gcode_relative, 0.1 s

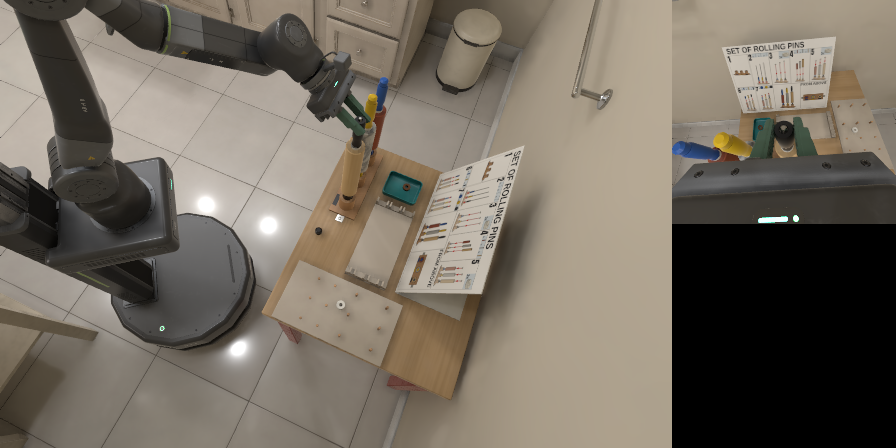R 656 -59 407, 60 -45 -67, -60 -80 0, 24. Base. Camera 454 -541 1092, 13 36 -92, 97 -24 4

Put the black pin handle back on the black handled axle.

G91 G1 X-0.3 Y0.8 Z-0.6 A0.0 B0.0 C0.0 S0.5
